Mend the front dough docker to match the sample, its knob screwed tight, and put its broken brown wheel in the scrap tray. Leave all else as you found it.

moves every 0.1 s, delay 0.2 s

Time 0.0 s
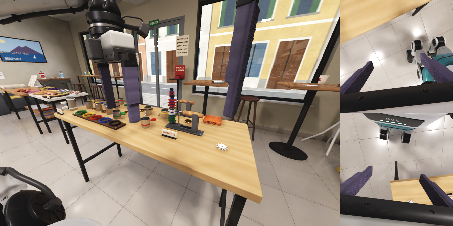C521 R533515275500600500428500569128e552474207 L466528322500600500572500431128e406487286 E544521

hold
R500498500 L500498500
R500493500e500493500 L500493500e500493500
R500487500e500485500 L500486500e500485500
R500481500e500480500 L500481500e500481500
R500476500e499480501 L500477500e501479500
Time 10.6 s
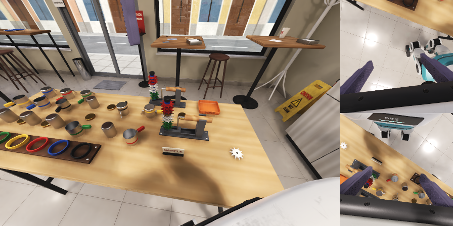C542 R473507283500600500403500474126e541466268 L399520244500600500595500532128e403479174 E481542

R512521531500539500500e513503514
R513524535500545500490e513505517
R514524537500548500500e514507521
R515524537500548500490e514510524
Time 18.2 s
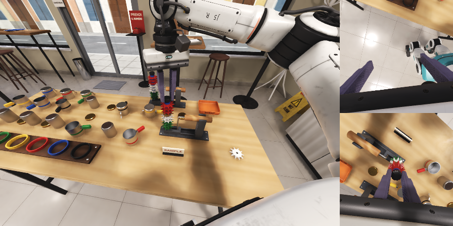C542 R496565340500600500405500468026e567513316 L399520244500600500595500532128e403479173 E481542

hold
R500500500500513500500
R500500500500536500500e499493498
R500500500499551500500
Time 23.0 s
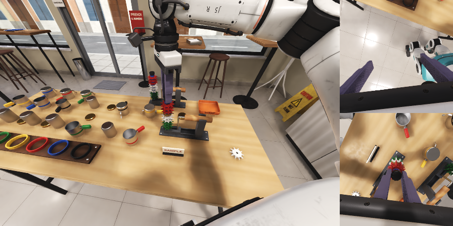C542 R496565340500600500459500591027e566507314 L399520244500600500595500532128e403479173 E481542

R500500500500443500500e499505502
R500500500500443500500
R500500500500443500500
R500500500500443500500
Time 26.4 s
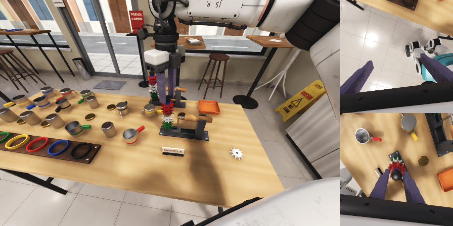C542 R496565340500600499575500566037e566502312 L399520244500600500595500532128e403479173 E481542

R500500500500556500500
R500500500500557500500e496488493
R500500500500557499500
R500500500500557500500
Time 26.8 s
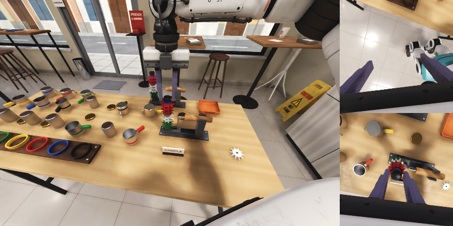C542 R496565340499600500599500485037e565497309 L399520244500600500595500532128e403479174 E481542

R500500500500557500500
R500500500500557500500
R500500500500544500463e494489493
R500500499500520500500
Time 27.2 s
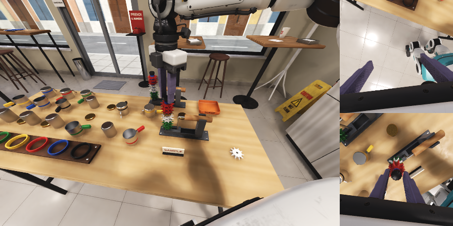C542 R496564340500600500551500414037e563492306 L399520244500600500595500532128e403479174 E481542

hold
hold
hold
hold
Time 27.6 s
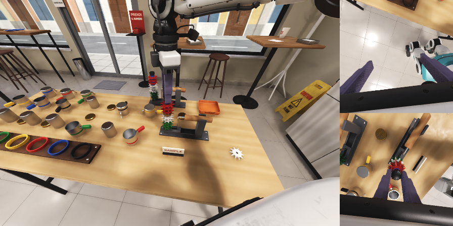C542 R496565340500600500525500403026e562489304 L399520244500600500595500532128e403479173 E481542

R500500501500487500500
R500500501500464500500
R500500500500448500500
R500500500500444500500
R500500500500443500500
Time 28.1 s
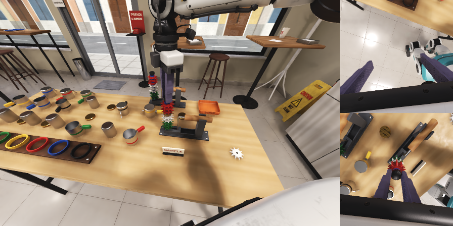C542 R496565340500600500549500413026e563491305 L399520244500600500595500532128e403479173 E481542

R500500500500443500500e503509506
R500500500500443501500
R500500500500443501500
R500500500500443500500
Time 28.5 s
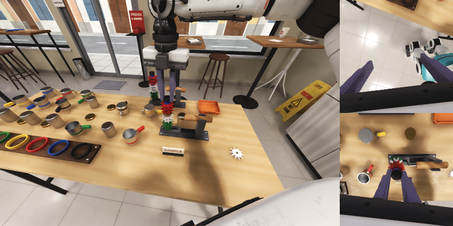C542 R497565340500600500600500492026e565498310 L399520244500600500595500532128e403479173 E481542

R499500500500443500500e501509504
R499500500500443501500
R499500500500443501500
R499500500500443501500
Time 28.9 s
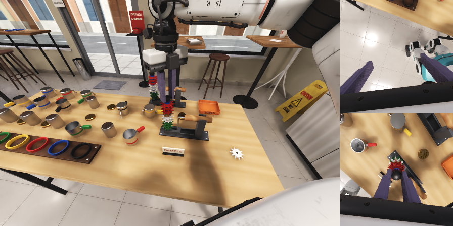C542 R497564340500600500577500564026e566501311 L399520244500600500595500532128e403479173 E481542

R500500500500443500500e501507504
R500500500500443500500
R499500500499443500500
R499500500499443500500
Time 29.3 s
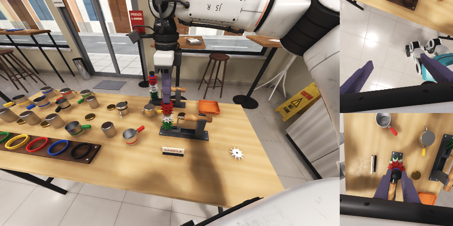C542 R497565340500600500500500600026e566505313 L399520244500600500595500532128e403479173 E481542

R500500499500443500500e500506502
R500500499500443500500
R500500500499443500500
R500500500499443500500
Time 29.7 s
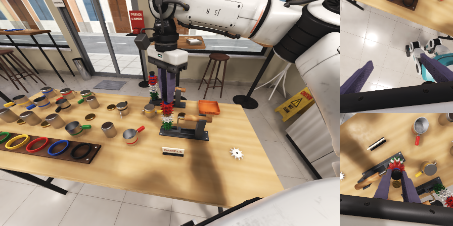C542 R496564340500600500423500564026e567509315 L399520244500600500595500532128e403479173 E481542

R500500500500443500500e499505502
R500500500500443500500
R500500500500443500500
R500500500500456500500
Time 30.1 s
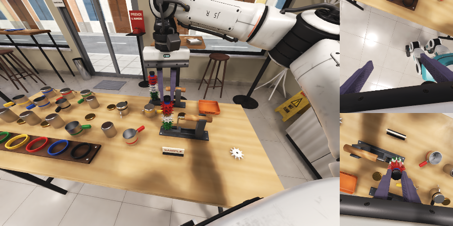C542 R496564340500600500404500472026e566513317 L399520244500600500595500532128e403479174 E481542

R501500500500480500500
hold
hold
R500500500500500500500
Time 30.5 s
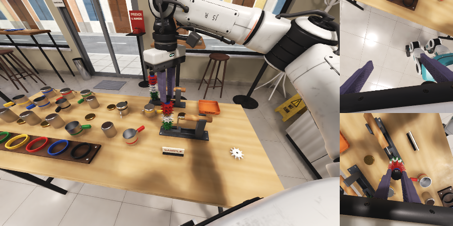C542 R496564340500600500430500429026e566514317 L399520244500600500595500532128e403479174 E481542

R500500500500500500511
hold
hold
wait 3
R500500500500513500500
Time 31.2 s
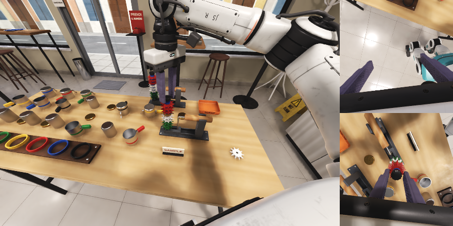C542 R496564340500600500430500429037e566514317 L399520244500600500595500532128e403479174 E481542

R500500500500536500500e501493498
R500500500500552500500
R500500500500556500500
R500500500500557500500
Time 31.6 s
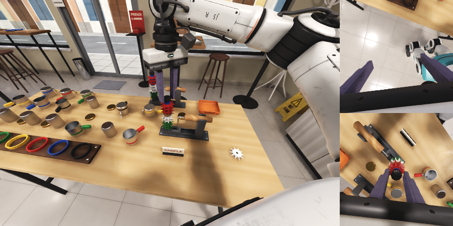C542 R496564340500600500409500458037e566513317 L399520244500600500595500532128e403479173 E481542

R500500500500557500500e501492497
R500500500500557500500
R500500500500557500500
R500500500500557500500
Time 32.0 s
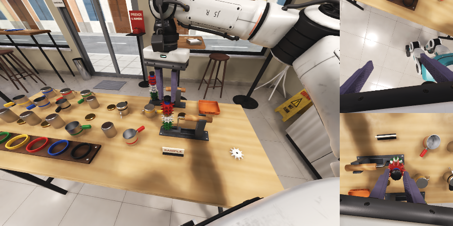C542 R497565340500600500415500553037e566509315 L399520244500600500595500532128e403479173 E481542

R499500500500557500500e500490495
R499500499500557500500
R500500500500557500500
R501500500500557500500
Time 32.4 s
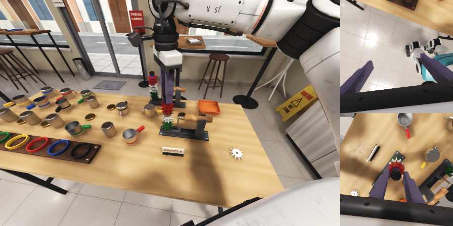C542 R496564340500600500486500599037e566505314 L399520244500600500595500532128e403479174 E481542

R500500500500556500500e500489495
R500500500500556500500
R500499500500557500500
R500500500500557500500
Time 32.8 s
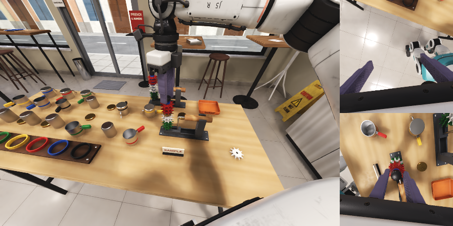C542 R496565340500600500558500581037e566503312 L399520244500600500595500532128e403479173 E481542

R500500500500557500500
R500500500500557500500e497487493
R500500500500557499500
R500500500500557499500
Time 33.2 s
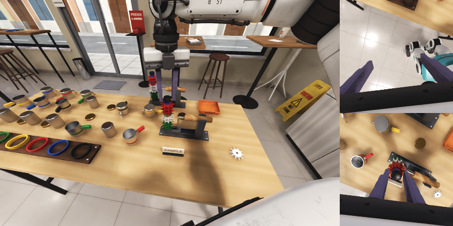C542 R496565340500600500600500507037e566499310 L399520244500600500595500532128e403479173 E481542

R500500500500557500500
R500499500500557500500
R500500500500557500500e494487490
R500500500500543500463
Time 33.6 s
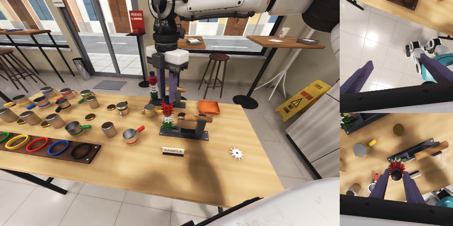C542 R497565340500600500569500427037e564494307 L399520244500600500595500532128e403479173 E481542

R500500500500520500500
R500500500
hold
hold
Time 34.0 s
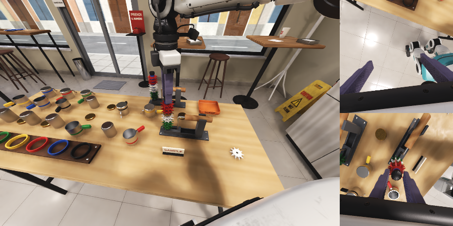C542 R497564340500600500524500403027e562489304 L399520244500600500595500532128e403479174 E481542

hold
R500500500500487500500
R500500500500464500500
R500500500500448500500
R500500500500444500500
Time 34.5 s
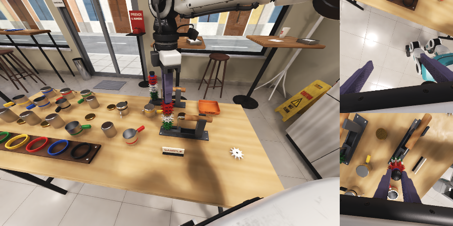C542 R497564340500600500532500405027e563490305 L399520244500600500595500532128e403479174 E481542

R500500500500443500500
R500500500500443500500e504509506
R500500500500443501500
R500500500500443501500
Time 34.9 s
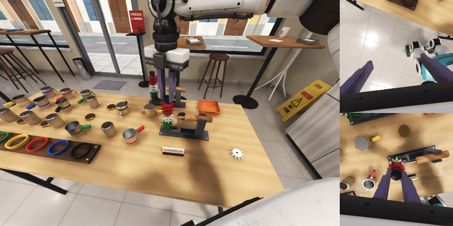C542 R497564340500600500596500471027e565496309 L399520244500600500595500532128e403479173 E481542

R499500500500443500500
R499500500500443500500
R500500500500443501500e502508504
R500500500499443501500
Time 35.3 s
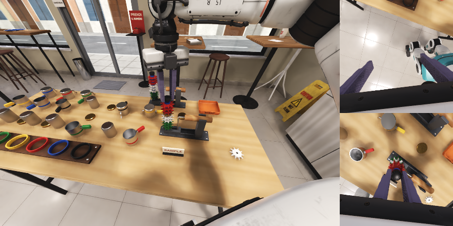C542 R496565340501600500584499555027e566502312 L399520244500600500595500532128e403479173 E481542

R500500500499443500500
R500500500500443500500
R500500499500443500500e501507503
R500500499500443500500
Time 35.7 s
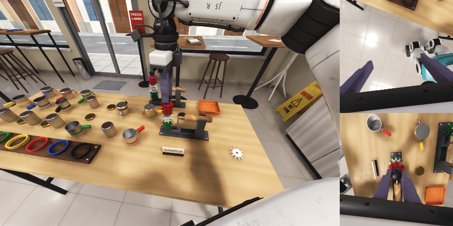C542 R496564340500600500522500597027e566504313 L399520244500600500595500532128e403479173 E481542

R500500500499443500500
R500500500499443500500
R500500500500443500500e499506503
R500500499500443500500
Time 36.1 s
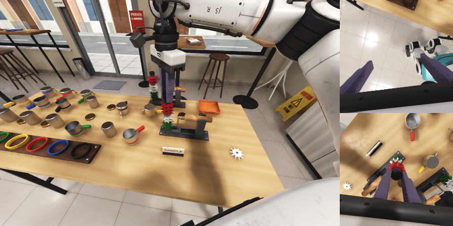C542 R496564340500600500439500580027e566508315 L399520244500600500595500532128e403479174 E481542

R500500499500443500500
R500500500500443500500
R500500500500443500500e498504502
R500500500500443500500
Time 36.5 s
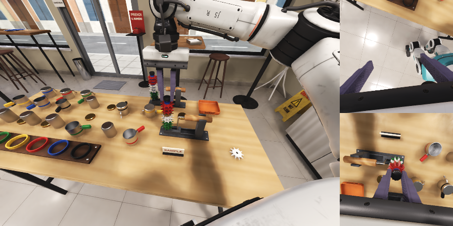C542 R496564340500600500400500493027e567513317 L399520244500600500595500532128e403479173 E481542

R500500500500456500500
R500500500500480500500
R500500500500495500500
hold
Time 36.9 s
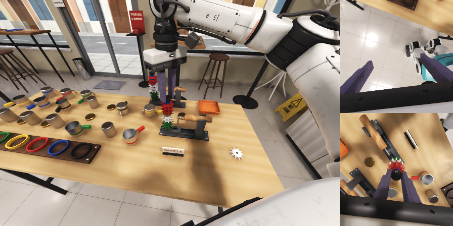C542 R496564340500600500427500432027e566514317 L399520244500600500595500532128e403479173 E481542

hold
R500500500500500500510
hold
hold
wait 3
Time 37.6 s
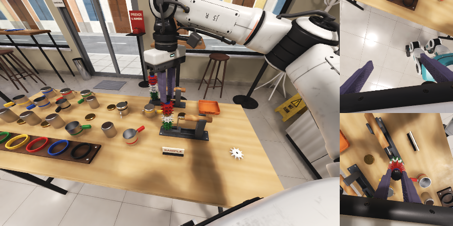C542 R496564340500600500430500428027e566514317 L399520244500600500595500532128e403479173 E481542

R500500500500513500500
R500500500500536500500
R500500500500551500500
R500500500500555500500e500491497
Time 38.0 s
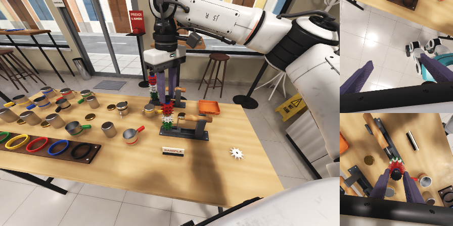C542 R496564340500600500425500434037e566514317 L399520244500600500595500532128e403479173 E481542

R500500500500556500500
R500499500500557500500
R500500500500556500500
R500500500500556500500e500491497
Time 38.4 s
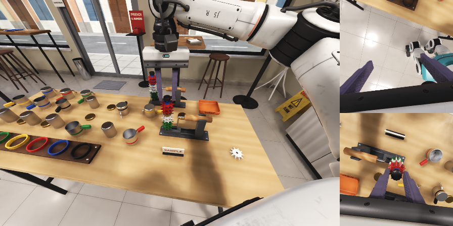C542 R497564340500600500400500510037e566511316 L399520244500600500595500532128e403479173 E481542

R500500500500556500500
R500500500500556500500
R500500500500556501500
R500500500500556500500e500490495
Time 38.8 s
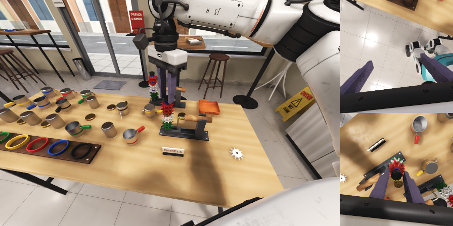C542 R497564340500600500443500582037e566508315 L399520244500600500595500532128e403479173 E481542

R500500500500556500500
R499499500500556500500
R500500500500556500500
R500500500500556500500e499489494
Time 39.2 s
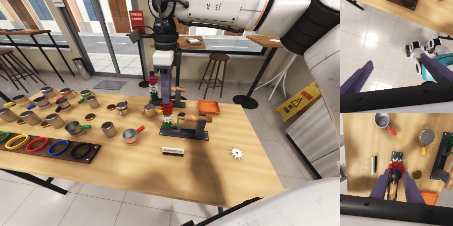C542 R496564340500600500526500597037e566504313 L399520244500600500595500532128e403479173 E481542

R500500500500556500500
R500500500500556500500
R500500500500556500500
R500500500500556500500
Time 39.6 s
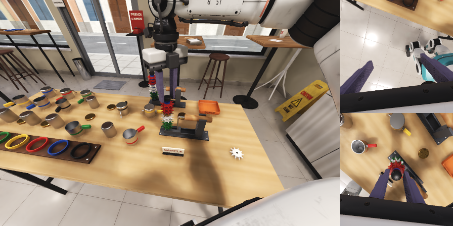C542 R496564340500600500594500533037e566499310 L399520244500600500595500532128e403479174 E481542

R500500500500556500500e496487493
R500500500500556499500
R500500500500556499500
R500500500500556500500
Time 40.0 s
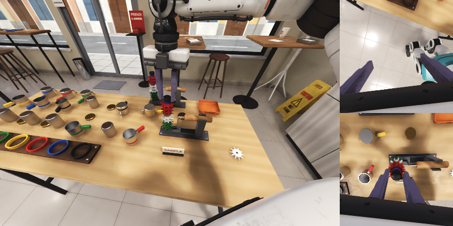C542 R496564340500600500591500460037e565495308 L399520244500600500595500532128e403479173 E481542

R500499500500543500463
R500500500500520500500
R500500500
hold
